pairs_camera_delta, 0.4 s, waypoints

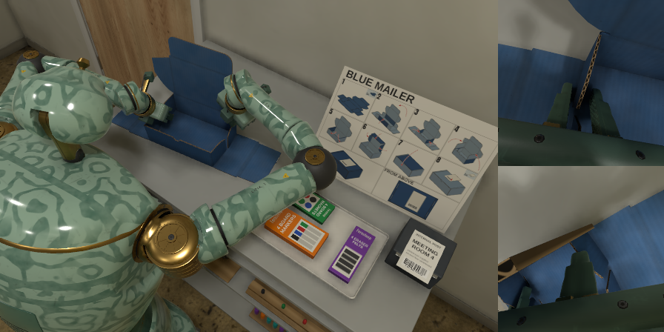R -47 -130 1148, -13 29 95, 66 74 -14, 0. L -266 -162 1238, 25 9 96, 89 36 -27, 25. Base. Camera 1701, 2 -61 -80

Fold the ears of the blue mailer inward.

R: position x=+0 y=+2 z=+4 rotation rx=-0.2 ry=+0.0 rz=+0.0 | L: position x=+2 y=+1 z=+10 rotation rx=+0.4 ry=-0.2 rz=-0.2 grip=-25 | base forward=+0 left=+0 turn_left=+0.0
